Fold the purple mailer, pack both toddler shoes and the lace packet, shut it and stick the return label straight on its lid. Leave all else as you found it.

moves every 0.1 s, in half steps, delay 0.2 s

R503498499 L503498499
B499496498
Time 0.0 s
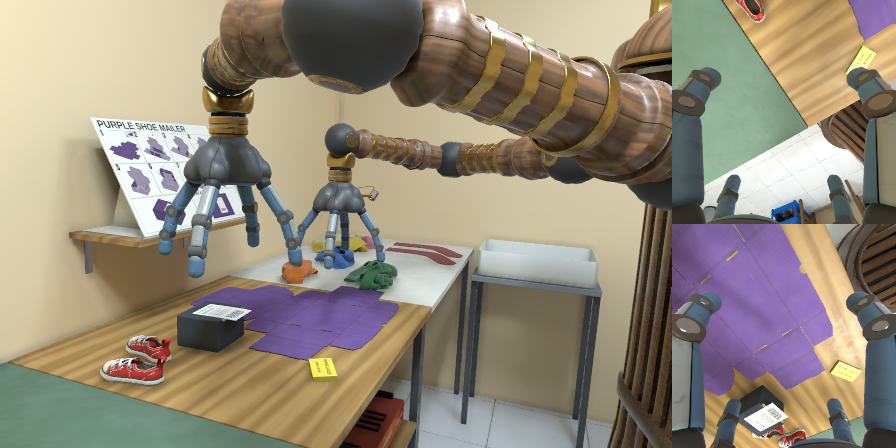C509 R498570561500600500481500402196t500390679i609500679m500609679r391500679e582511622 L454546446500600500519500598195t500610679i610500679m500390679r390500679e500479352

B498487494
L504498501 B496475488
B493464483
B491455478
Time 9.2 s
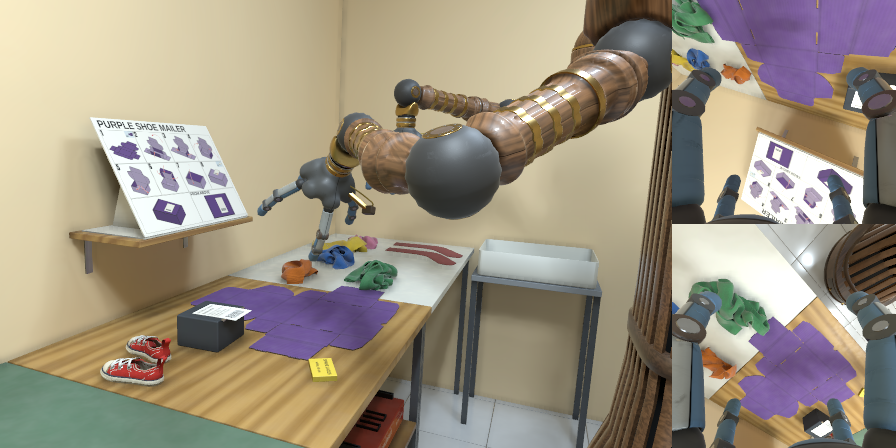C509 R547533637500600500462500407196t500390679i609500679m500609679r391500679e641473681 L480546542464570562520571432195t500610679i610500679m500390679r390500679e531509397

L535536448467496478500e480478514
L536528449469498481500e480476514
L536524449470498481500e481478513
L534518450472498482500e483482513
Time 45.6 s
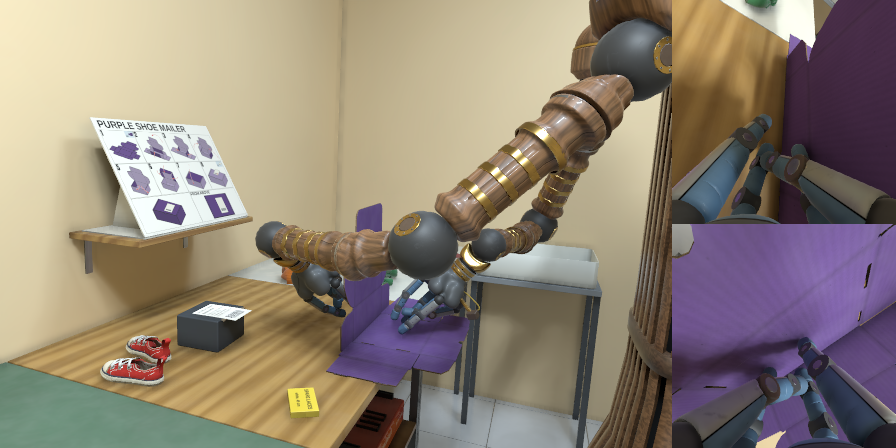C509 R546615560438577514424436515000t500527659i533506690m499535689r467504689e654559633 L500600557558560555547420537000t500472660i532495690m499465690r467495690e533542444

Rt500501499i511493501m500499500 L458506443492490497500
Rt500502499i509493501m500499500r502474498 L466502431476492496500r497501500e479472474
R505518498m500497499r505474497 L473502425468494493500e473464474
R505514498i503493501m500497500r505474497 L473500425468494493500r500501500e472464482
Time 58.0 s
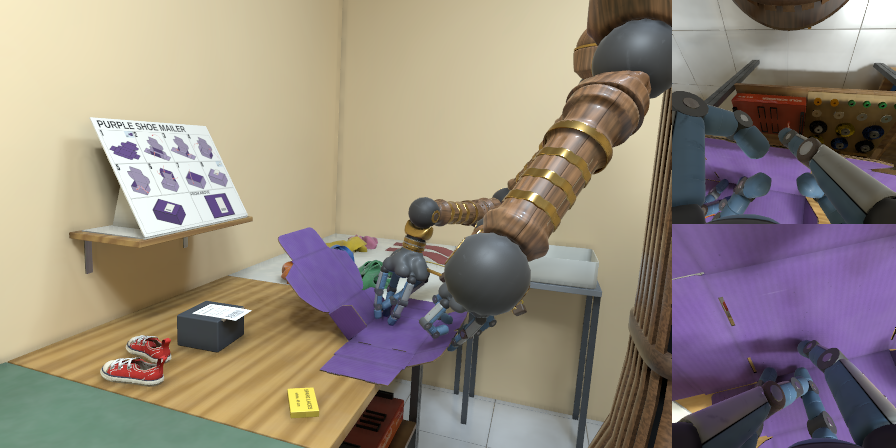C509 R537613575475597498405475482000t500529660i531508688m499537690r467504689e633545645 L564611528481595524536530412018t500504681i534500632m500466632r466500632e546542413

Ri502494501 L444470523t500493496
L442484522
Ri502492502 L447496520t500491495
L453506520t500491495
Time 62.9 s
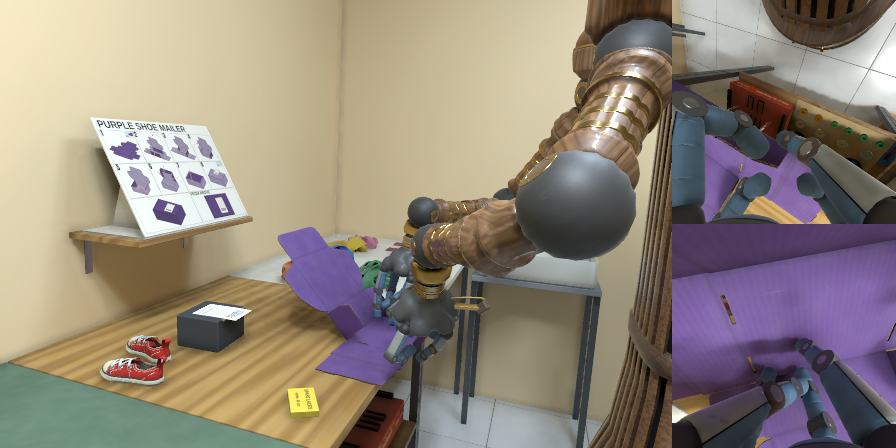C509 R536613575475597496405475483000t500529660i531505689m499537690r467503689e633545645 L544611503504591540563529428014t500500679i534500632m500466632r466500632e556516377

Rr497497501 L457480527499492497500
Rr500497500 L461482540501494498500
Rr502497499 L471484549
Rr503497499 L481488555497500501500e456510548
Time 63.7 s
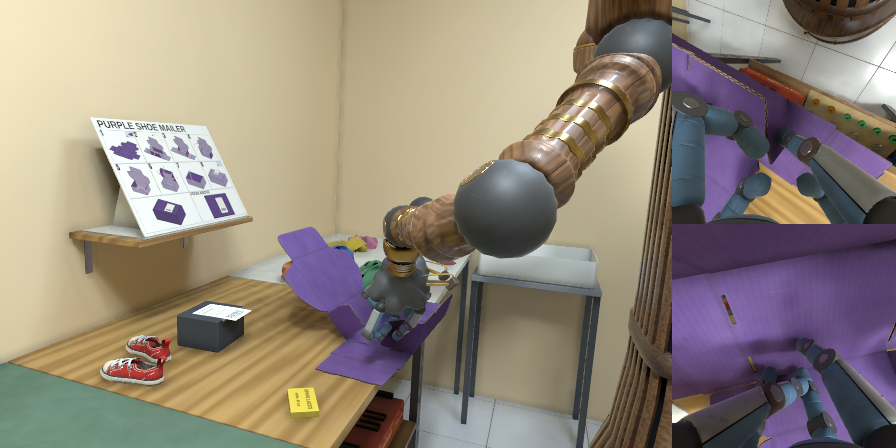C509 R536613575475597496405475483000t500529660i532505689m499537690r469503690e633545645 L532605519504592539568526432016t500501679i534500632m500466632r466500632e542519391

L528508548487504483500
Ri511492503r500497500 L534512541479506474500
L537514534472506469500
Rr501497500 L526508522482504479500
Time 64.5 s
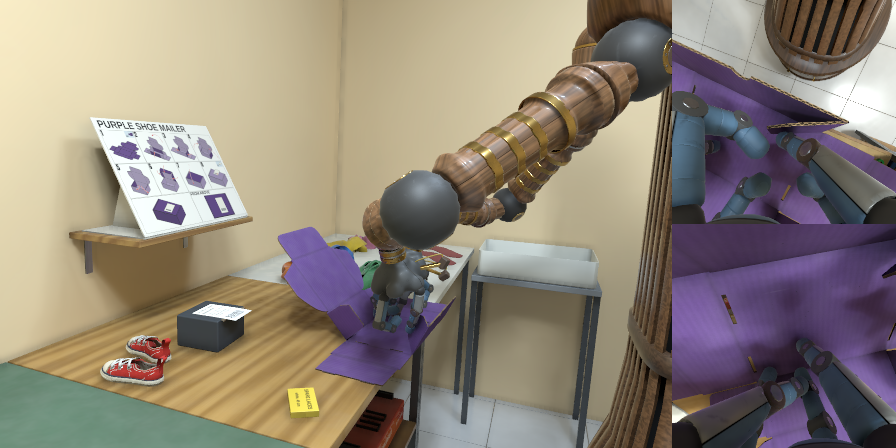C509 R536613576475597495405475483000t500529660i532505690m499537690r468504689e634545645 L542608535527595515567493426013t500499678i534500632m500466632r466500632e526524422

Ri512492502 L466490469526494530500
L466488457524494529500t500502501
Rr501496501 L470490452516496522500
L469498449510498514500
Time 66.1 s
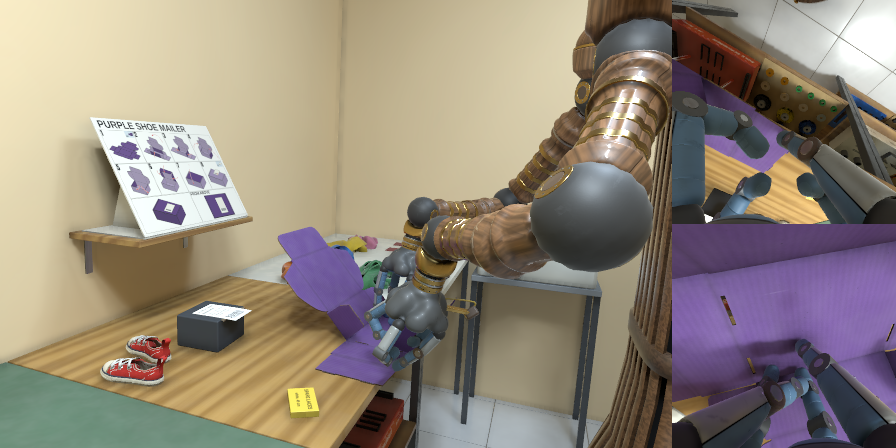C509 R536613575475597494405475483000t500529660i530505690m499537690r474503689e634545645 L532611486475595519577531444015t500500679i534500632m500466632r466500632e565520373

Ri511492502r488497500
Ri512492502r492497499
Rr492497500
Rr492497501
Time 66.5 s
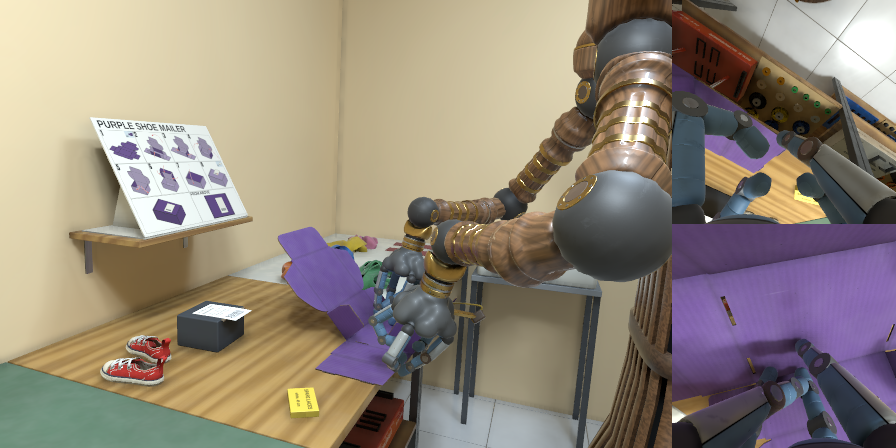C509 R536613575476597494405475483000t500529660i529505689m499537690r469503687e634545645 L532612486475595518578531445015t500500679i534500632m500466632r466500632e565520373

Ri517491503r495497502 L503500499
hold
Ri518491503r496497503
Ri518492503
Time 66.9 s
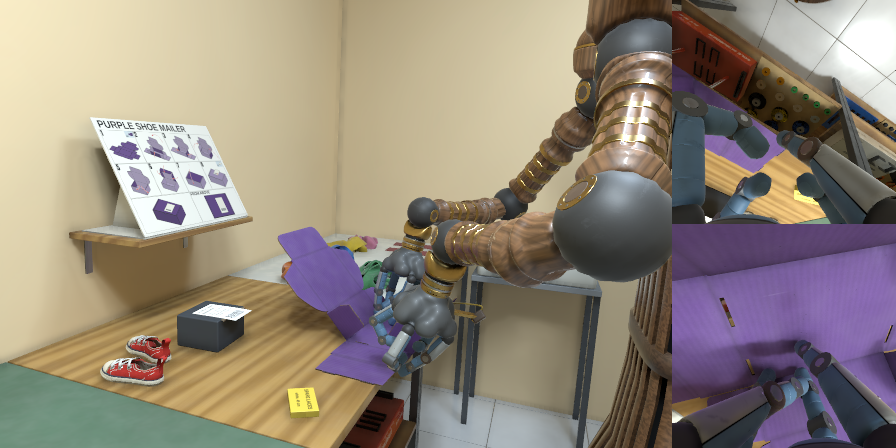C509 R536614575476597494405475483000t500529660i529505689m499537690r467503687e634545645 L532612486475595518578531445015t500500679i534500632m500466632r466500632e565520373

Ri519492503r495498503
Rr495498503 L500514500499496502500
Ri519492503r496498502 L498540499499490502500
L496554501500486500500
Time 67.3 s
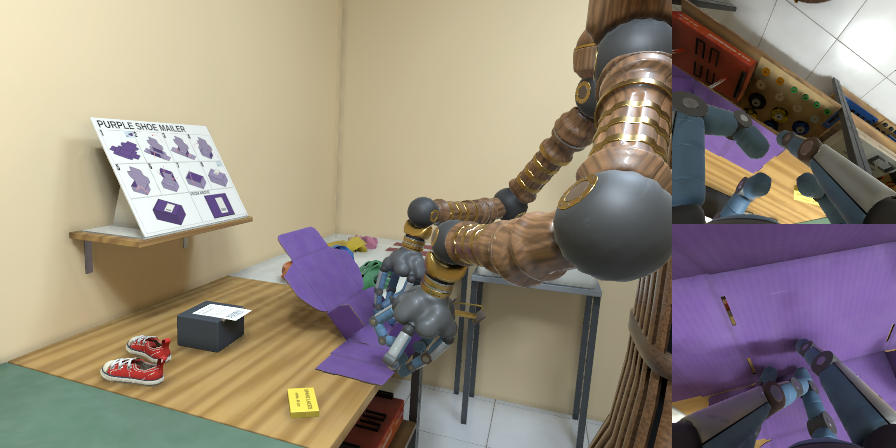C509 R536613575476597494405475483000t500529660i531505689m499537690r470503688e634545645 L532612486475595518578531446015t500500679i534500632m500466632r466500632e565520373

Rr495498502 L490554503500482500500
L480540508500484500500
Rr494498502 L468518514500488500500
Rr490498503 L468498514500492500500
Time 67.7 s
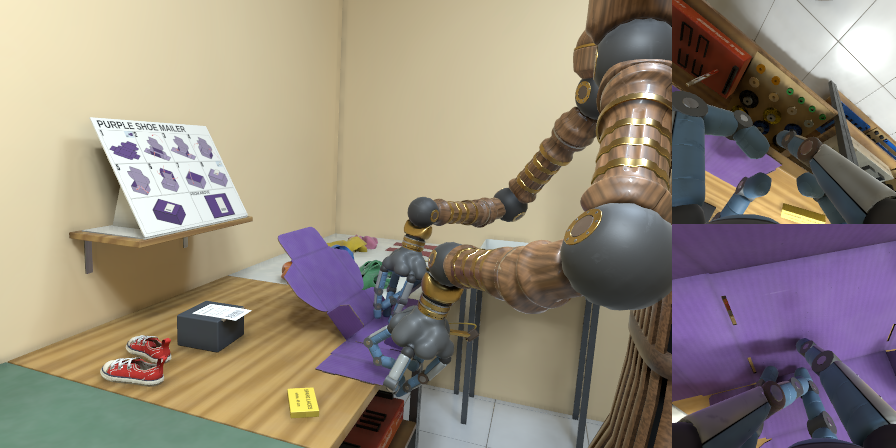C509 R536613575475597495405475483000t500529660i532505690m499537690r472503689e634545645 L529624486473595514584531456015t500500679i534500632m500466632r466500632e570530378

Rr489498503 L480480508
Rr488498503 L493478502
Rr489498502 L498488499
Rr490498502
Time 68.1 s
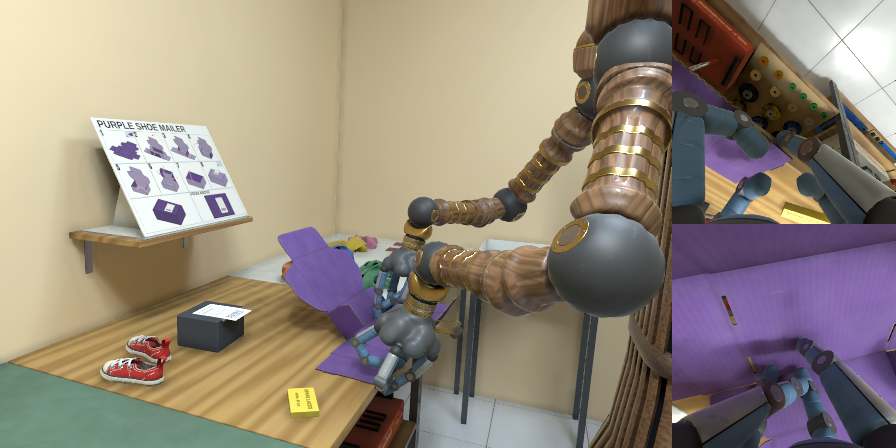C509 R536613575475597495405475483000t500529660i531505690m499537690r472503689e634545645 L525622488473595513586531459015t500500679i534500632m500466632r466500632e568532380

hold
Ri519491502r487499503
L502492501
Rr481499503 L502476501
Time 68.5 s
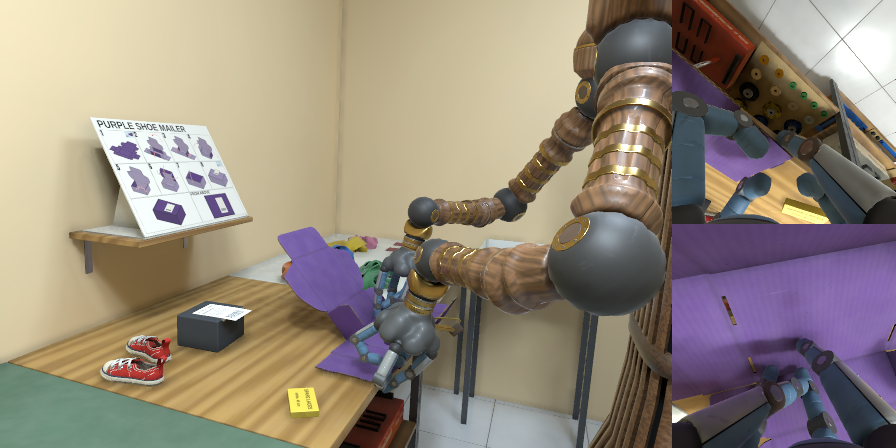C509 R536613575475597495405475483000t500529660i532505689m499537690r472503689e634545645 L524622488472595514586531459015t500500679i534500632m500466632r466500632e568531380

Ri520492503r478499503 L497466503
Ri522492504r483499502 L486464510
L482454515499504502500e468482506
Ri521492504r484498502 L488438521500514500500
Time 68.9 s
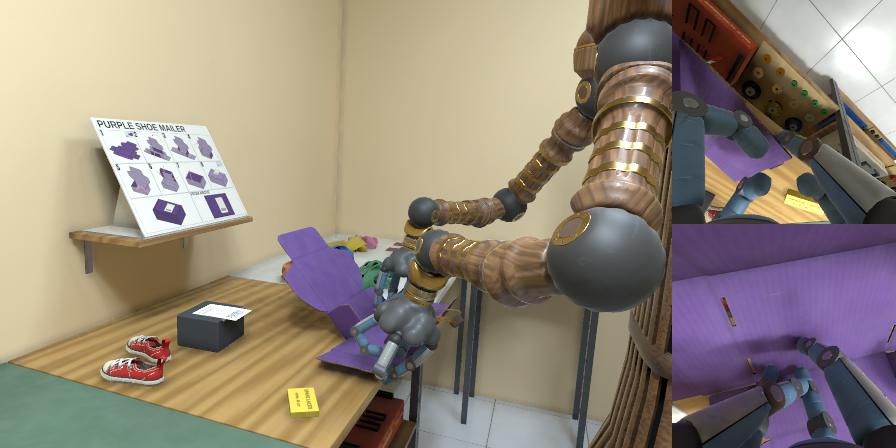C509 R537613575475597496405475483000t500529660i533505689m499537690r470504690e633546645 L523615488472595514586531459016t500501679i534500632m500466632r466500632e566530380

Ri517492503r484498502 L497434527498524499500
Rr483498501 L501440528500530500500t500497499
Ri516492502 L505446529500532500500
L507448530500534500500t500496498
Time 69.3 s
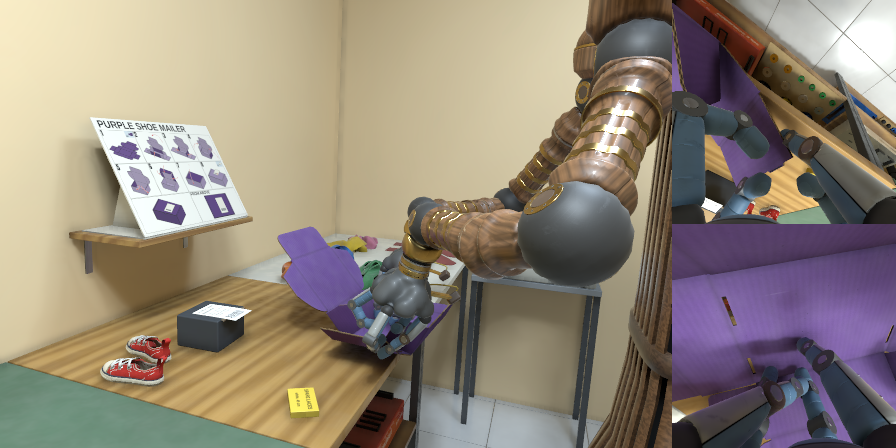C509 R536613575476597495405475483000t500529660i533505690m499537690r470504690e634545645 L522603493474595517580531448017t500502680i534500632m500466632r466500632e559524380

Rr486498501 L509454530502532501500
Ri514493503r479498503 L510462533502526501500
Ri516493503r487498503 L510468533504524501500
Ri515493503r488498503 L509468530503522503500
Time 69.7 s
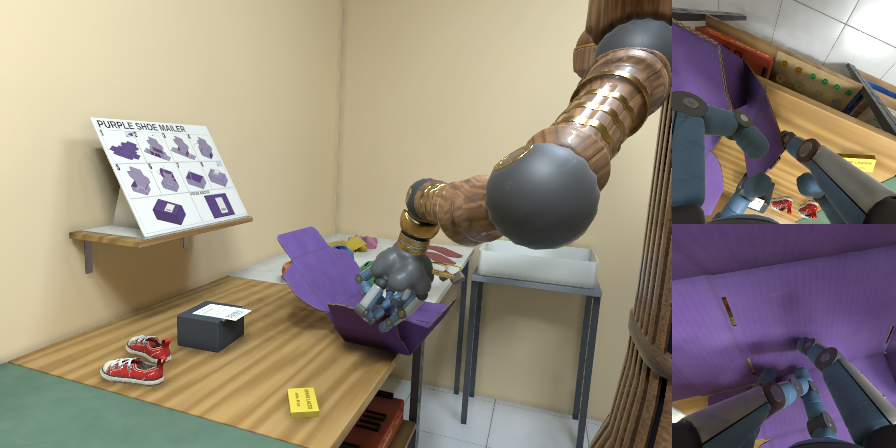C509 R536613575476597495405475483000t500529660i533505689m499537690r465504688e634545645 L524593499478595523565532430014t500499678i534500632m500466632r466500632e550514381

Rr489498503 L513468542505526504500
L519464561508532503500
Rr489497503 L525466576508532503500e449484544
Ri515493502r490497503 L529474588509532503500e446494558
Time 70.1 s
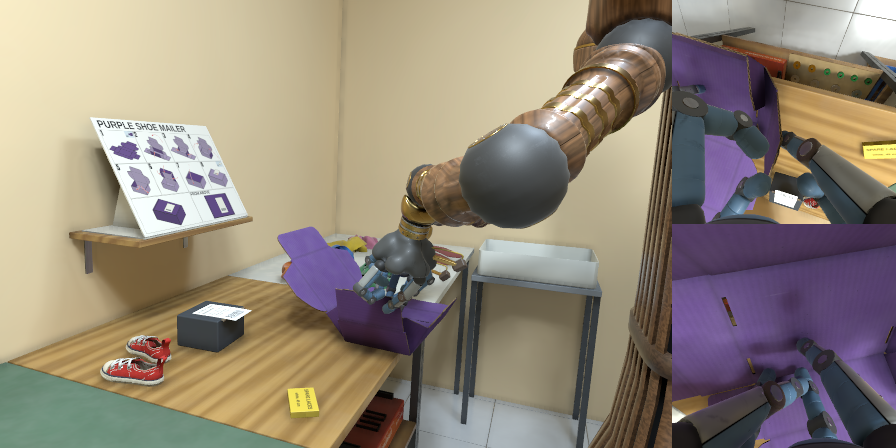C509 R537613575475597495405475483000t500529660i533505690m499537690r466504689e634545645 L527585510482593531546536419014t500500678i534500632m500466632r466500632e540508385

Ri514493502 L531486589509524503500
Rr485497503 L528502579509510503500
Rr488497503 L529522571509502503500
Ri512493502 L531544563509500503500
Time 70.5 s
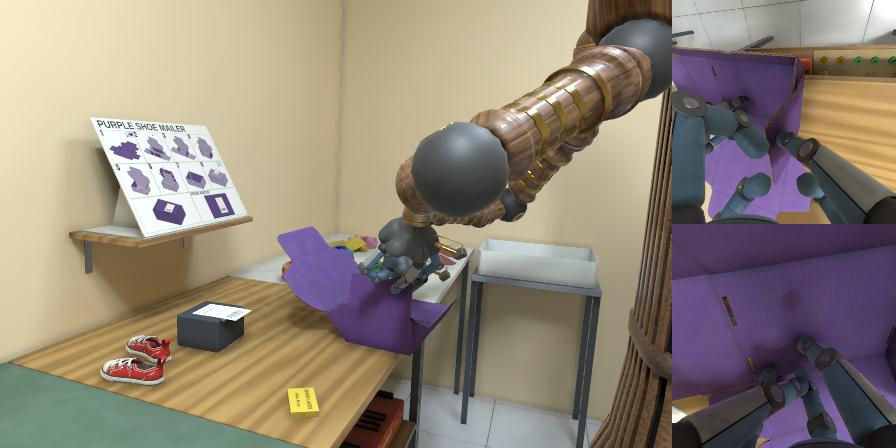C509 R536613575475597495405475483000t500529660i534505690m499537690r468504689e633546645 L533582529486591539531542415014t500499678i534500632m500466632r466500632e531512399

Ri511493502r491497502 L524542546508500503500t500501500
Rr489497502 L512522521t500502501
L496490492
L481462462496500499500t500503502
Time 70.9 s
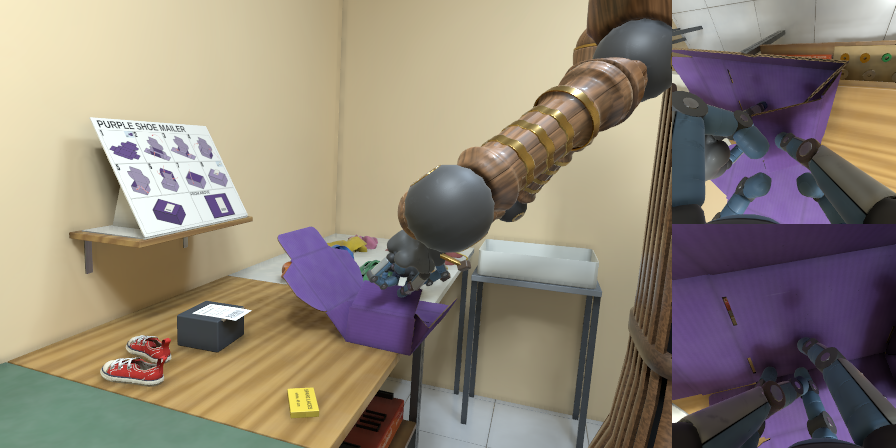C509 R537613575475597496405475483000t500529660i534505689m499537690r468504690e633546645 L537589539485589544530546417012t500498677i534500632m500466632r466500632e532521406

L473458444492500497500
Ri510493503 L471476442494500498500t500502502e501442454
Rr489496502 L473492444494500498500
Ri510493502 L474496445
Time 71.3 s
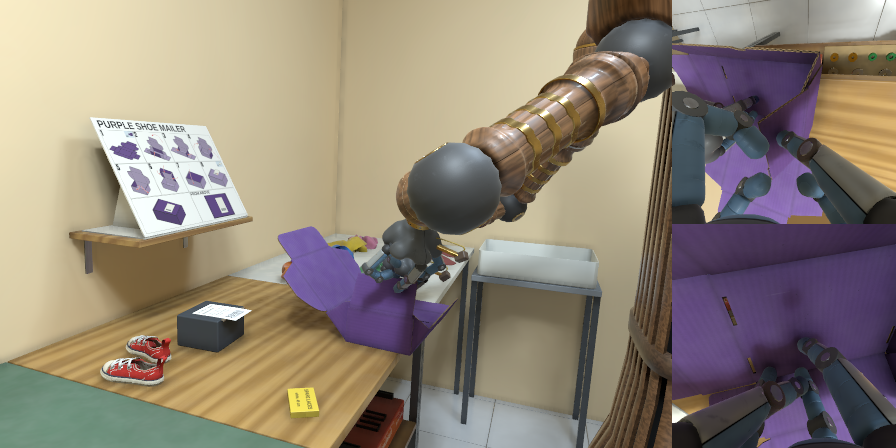C509 R537613575475597496405475483000t500529660i534505689m499537690r468504690e633546645 L533582530485590541530543415015t500500679i534500632m500466632r466500632e532515400

Ri510493502 L470504439494500498500t500499499
L464520426492500497500t500500499
L456528424491500497500t500500499
L452528431491500497500
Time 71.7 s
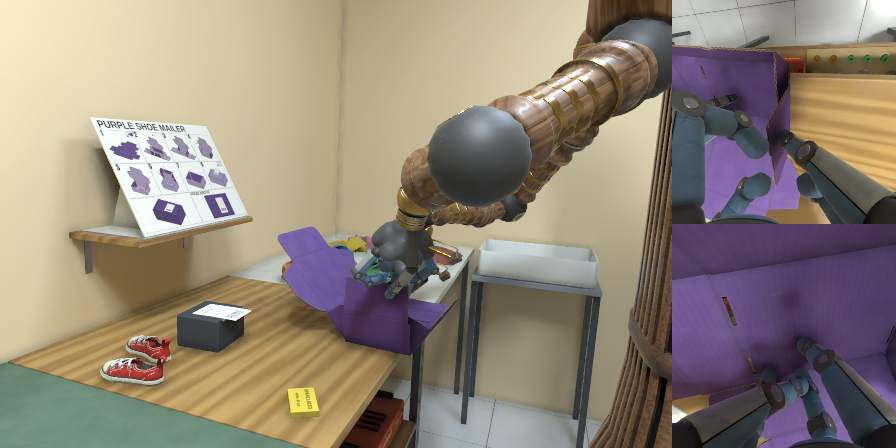C509 R537613575475597495405475483000t500529660i533505690m499537690r468504690e634545645 L525584514487592537531539413015t500500679i534500632m500466632r466500632e537503386

L454508438491500497500t500499500
Ri511493502 L461478442487500495500e489426483
R504512499 L466456444481500494500e477412494
R504486501 L469446447481500494500
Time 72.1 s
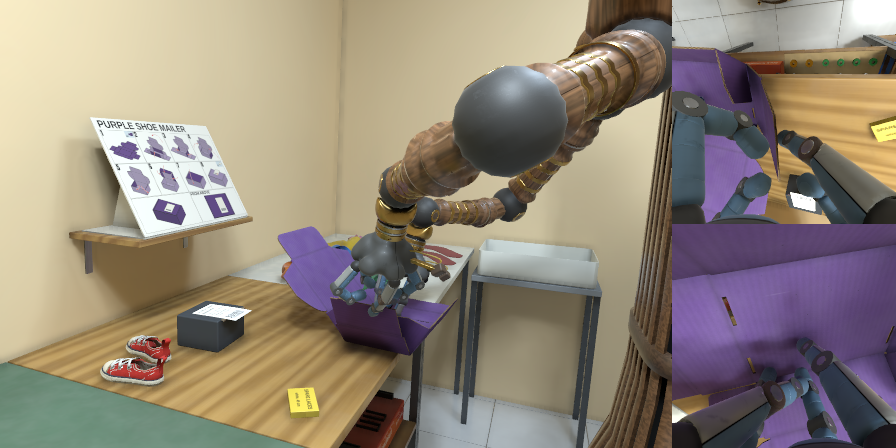C509 R536613575475597496405475483000t500529660i533505690m499537690r467504690e633545645 L515585499489595530532531411015t500500679i534500632m500466632r466500632e539491379

R504456501501498496500i512494502 L479454461485500495500
R503428499503494492500i499502500r503501500e459470514 L496476482
R501416496503490484500i493506499r508503499e436458514
R499412496505486479500i489506498r510503498e421452509
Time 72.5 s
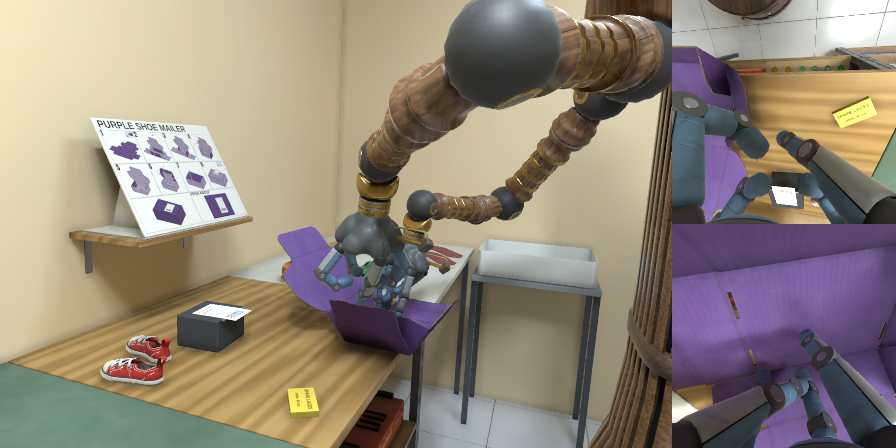C509 R537604575479598496404478480000t500529660i543499692m499537690r458500692e629542647 L510576490493598520533521408014t500500679i534500632m500466632r466500632e537478378

R499408496506484477500r505502499e414446504 L502500501
R499408497507484475500r503501499e411442499
R501428498506488481500
R501466498503494491500
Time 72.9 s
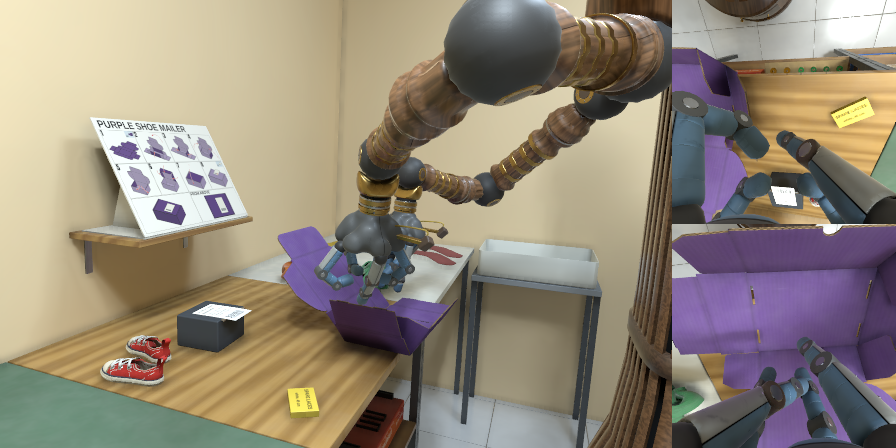C509 R537587574494600498405493470000t500529660i533505690m499537690r467503690e617534649 L510577490493598520533521408014t500500679i534500632m500466632r466500632e537478379

hold
R503500503
hold
hold
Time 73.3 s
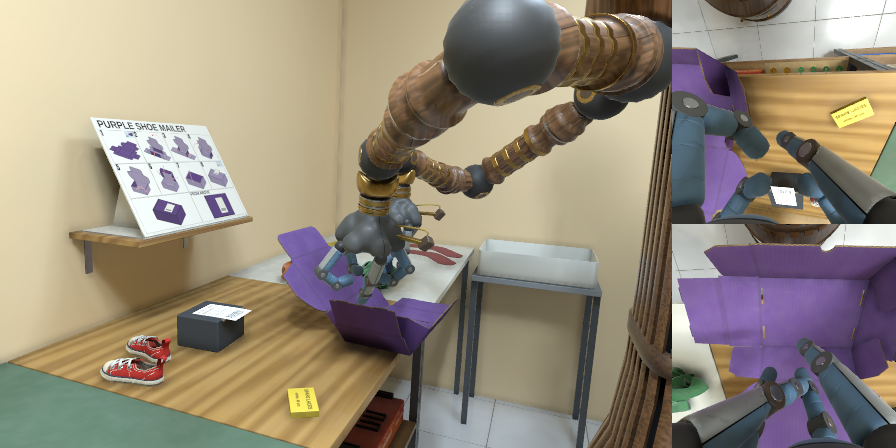C509 R537580574500600500406500466000t500529660i532505690m499537690r468504690e608528648 L511577490493598520533521408014t500500679i534500632m500466632r466500632e536478379

hold
R505500504
R504502506
hold
hold
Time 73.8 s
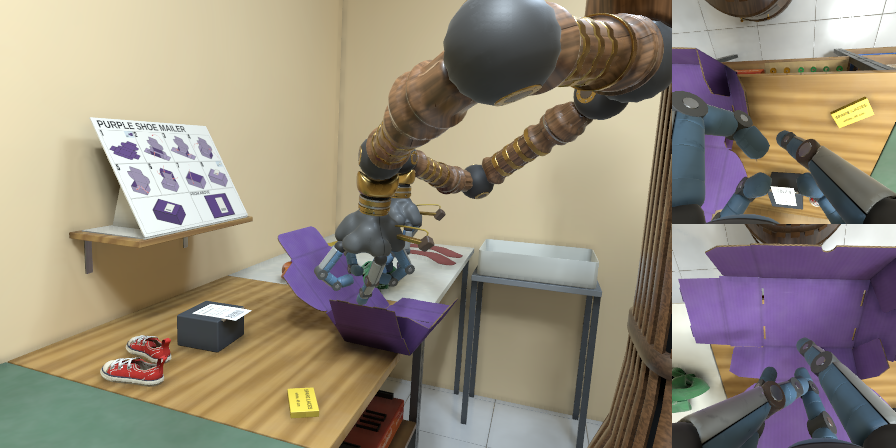C509 R537580574500600500406500466000t500529660i532505690m499537690r468504690e608528648 L510577490493598520533521408014t500500679i534500632m500466632r466500632e537478379

hold
Rt500498502i502500500m500500501r498500500
Rt500473519i519499502m500516502r481499502
Rt500435530i544497500m501541499r453498500
Rt500400525i559496495m501555494r434497493
Rt500391502i554496490m501552490r439497488
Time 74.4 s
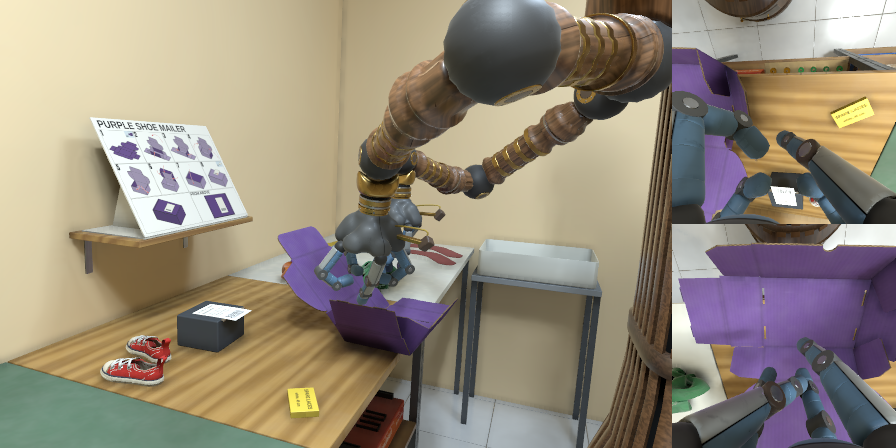C509 R537580574500600500406500466010t500515671i541505691m499544692r460503691e608528648 L510577490493598520533521408014t500500679i534500632m500466632r466500632e537478379

Ri542498488m500541488r460498488
hold
Rt500486495m500512495
Rt500494498r498500499
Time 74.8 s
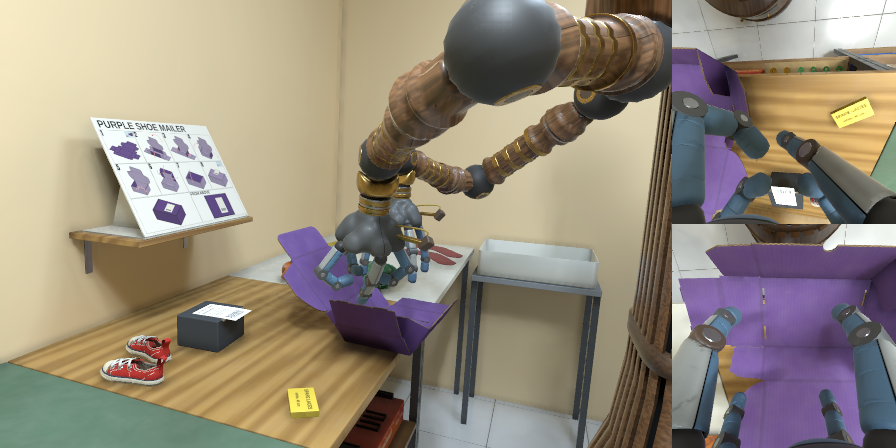C509 R537580574500600500406500466174t500404684i597501684m500598684r397500682e608528648 L511577490493598520533521408014t500500679i534500632m500466632r466500632e537478379

R492490506t500503498i497499499m500497499r504500499
R461468521m500495500r505500500
R437450531500502500500t500506500r504500500
R429446535t500504500i496500500m500496500r505500500e453452501
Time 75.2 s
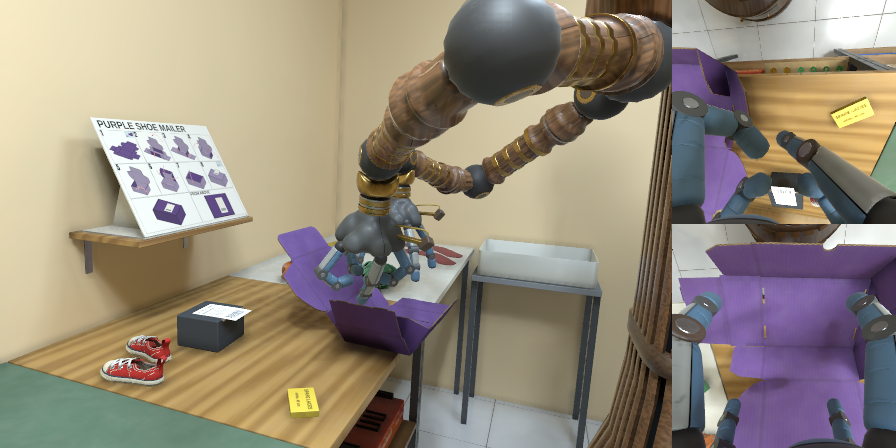C509 R535579575500600500406500466194t500394679i607500679m500607679r393500679e606526648 L511577490493598520533521408014t500500679i534500632m500466632r466500632e537478379

R429446535i495500500m500496500e454446503
R429446535m500496500r504500500e452424509
R429448535t500502500i496500500m500496500r504500500e453420507
R425448534t500502500i496500500m500496500r504500500e455438495
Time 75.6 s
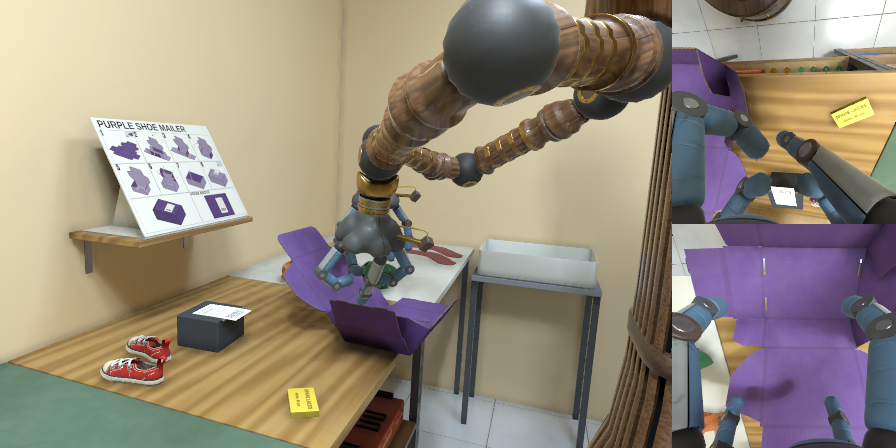C509 R520568582501600500406501467183t500399679i602500679m500602679r399500679e598517649 L510577490493598520533521408014t500500679i534500632m500466632r466500632e536478379

R425452534t500507500i496500500m500496500r504500500e456454485
R424454531t500503500i496500500m500496500r504500500e456454481
R421458532t500506500i496500500m500496500r504500500e455454476
R421462534t500501500i496500500m500496500r504500500e455458470
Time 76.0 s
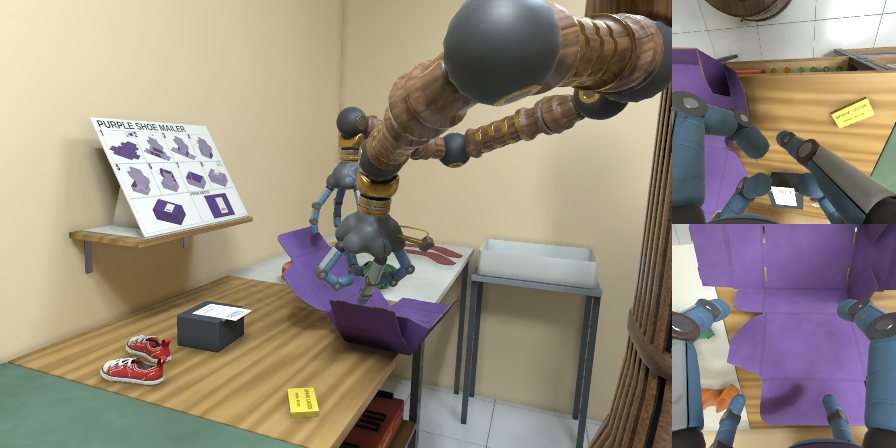C509 R501556590501600500406501467173t500404679i596500679m500596679r404500679e585500647 L510577490493598520533521408014t500500679i534500632m500466632r466500632e537478379

R428472532496502501500t500506500i496500500m500493500r504500500e462466470
R449490527484504497500t500507500i496500500m500496500r504500500e471488473
R464506526474504491500t500509500i492500500m500493500r508500500
R471516524470506490500t500507500i496500500m500496500r504500500
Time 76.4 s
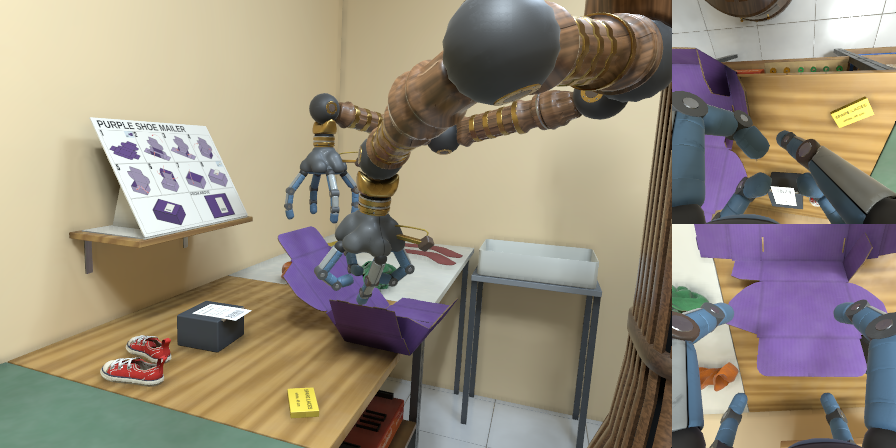C509 R485549596502600498406501467165t500408679i592500679m500592679r408500679e578493642 L510577490493598520533521408014t500500679i534500632m500466632r466500632e537478379

R471520522470506490500t500506500i493500500m500492500r507500500
R472522520472504490500t500504500m500496500
R475522519474504491500t500505500i492500500m500493500r508500500
R482516515479504493500t500506500i489500500m500490500r511500500
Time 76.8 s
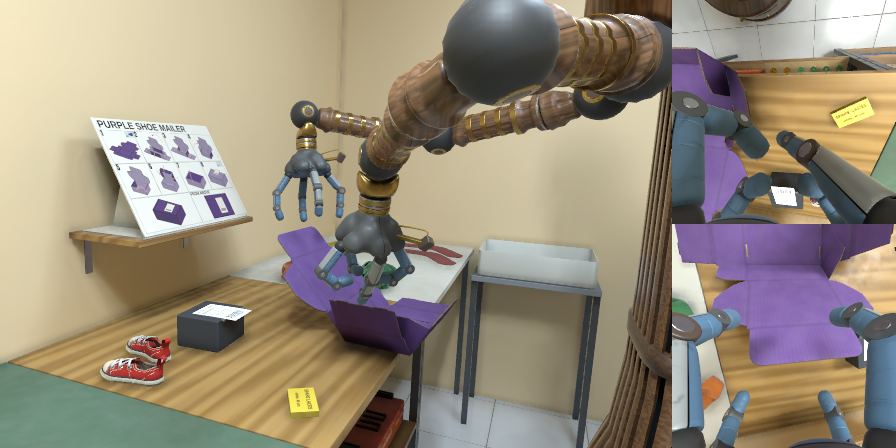C509 R477552600511596475405503470148t500417679i586500679m500585679r414500679e573494635 L511577490493598519533521408014t500500679i534500632m500466632r466500632e537478379

R487512513485504495500t500506500i488500500m500489500r512500500
R487510513487502495500t500506500i488500500m500489500r512500500
R490508509489502496500t500506500i488500500m500488500r512500500
R499504502494502498500t500506500i488500500m500488500r512500500
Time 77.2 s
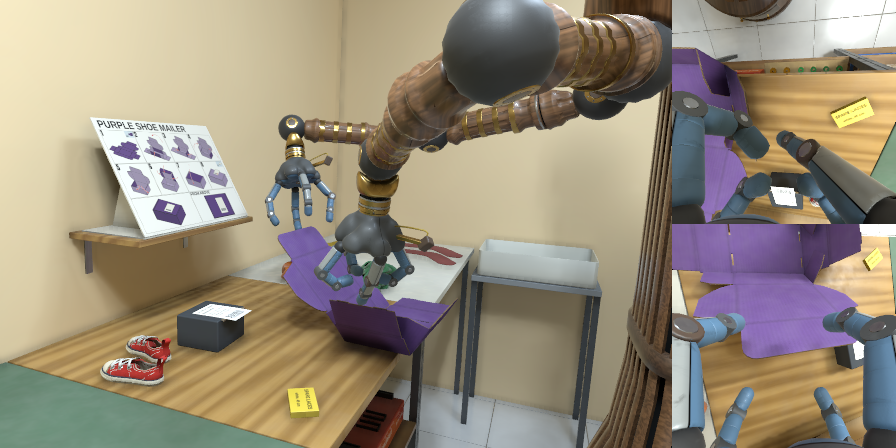C509 R471556604517589457404505472129t500425679i573500679m500574679r427500679e563490622 L510577490493598520533521408014t500500679i534500632m500466632r466500632e537478378

Rt500509500i488500500m500488500r512500500
Rt500512500i488500500m500488500r512500500
Rt500512500i488500500m500487500r512500500
Rt500512500i487500500m500487500r513500500
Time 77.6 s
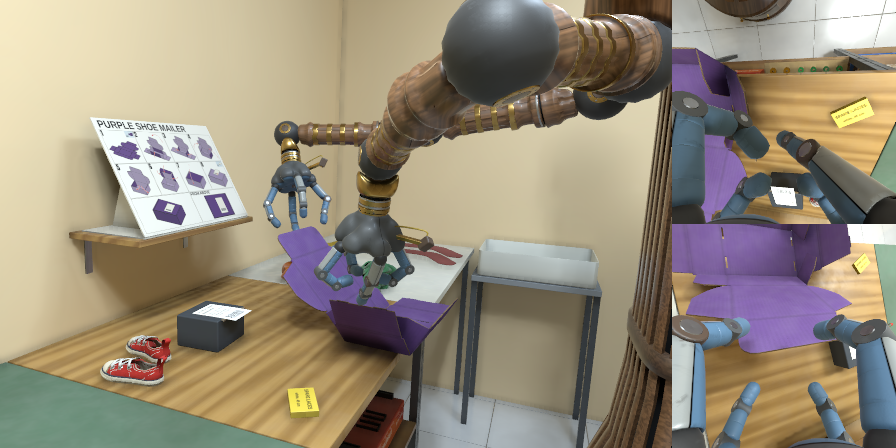C509 R470557604518586453404506473110t500432679i561500679m500562679r439500679e560488617 L510577490493598520533521408014t500500679i534500632m500466632r466500632e537478378

Rt500512500i487500500m500487500r513500500
Rt500512500i487500500m500487500r513500500
R511496498t500512500i487500500m500487500r513500500
Rt500512500i487500500m500487500r513500500
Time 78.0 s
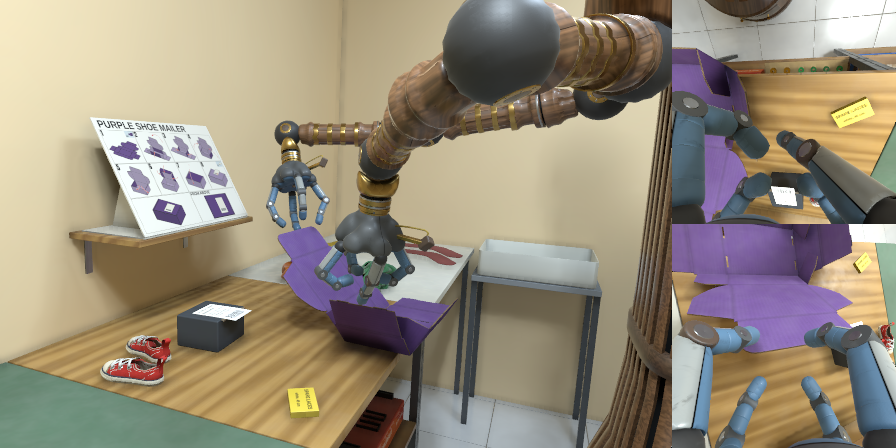C509 R470557604518587453404506473076t500449679i545500679m500545679r455500679e560488618 L510577490493598520533521408014t500500679i534500632m500466632r466500632e537478378

Rt500512500i494500500m500493500r506500500
Rt500509500i497500499m500497499r503500499
Rt500506498i489500496m500489496r511500496
Rt500502500i497500500m500497500r503500500
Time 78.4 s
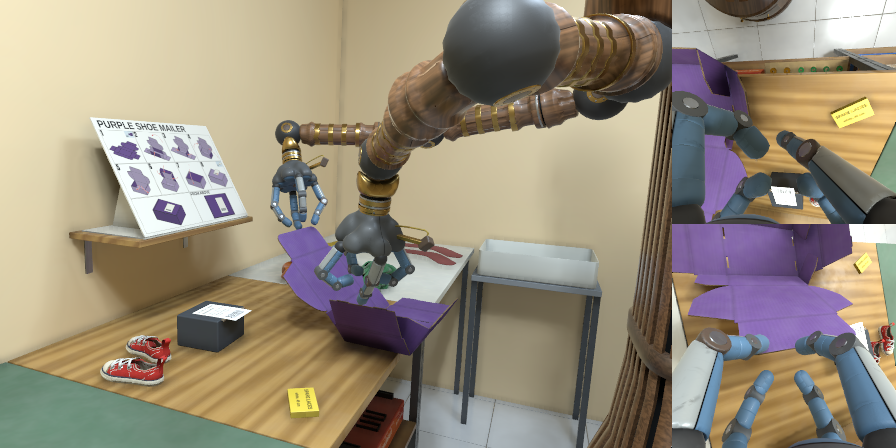C509 R471557604518587453404505473051t500462679i533500679m500533680r467500679e562489619 L511577490493598520533521408014t500500679i534500632m500466632r466500632e537478378

Rt500503499i496500499m500496499r504500499 Lt500508503i501500506m500498506r498500506
Rt500512496i488500494m500487494r512500494 Lt500531511i514500528m500486528r486500528
Rt500521490i475500485m500474485r525500485 Lt500570511i543500545m500457545r456500545
Rt500521489i473500483m500472483r527500483 Lt500594499i564500539m500437539r436500539
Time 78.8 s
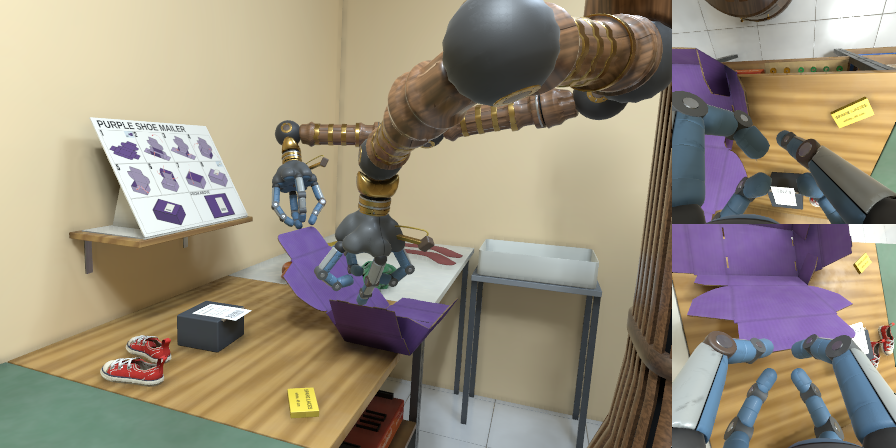C509 R470557604518587453404505473040t500468678i528500678m500528678r472500678e561489619 L510577490493598520533521408016t500501679i534500633m500466633r466500633e537478378

Rt500513493i482500489m500483489r518500489 Lt500579489i561500519m500440519r439500519
Rt500506497i491501495m500491494r510501495 Li537500503m500463503
Rt500505498r509501496 Li516500499m500484499
Rm501492494r508501495 Lt500505498i505500499m500494499r495500499
